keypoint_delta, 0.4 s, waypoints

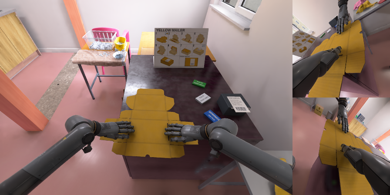R 190 624 292, -3 100 2, -86 -4 50, 27, tips 58 103 74, 33 143 97, 6 151 103, -22 144 97. L -158 623 309, 3 100 2, -87 4 -49, 27, tips 58 -103 74, 33 -143 96, 6 -150 105, -22 -144 98. Base. Head 0 46. Camera 1476, 0 72 70, 100 0 0

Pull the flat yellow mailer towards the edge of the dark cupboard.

R500492501498499500506500496t499500500i500500500m500499502r500500500 L500491501501500500493502496i500501501m500502502r500500500 B499500500
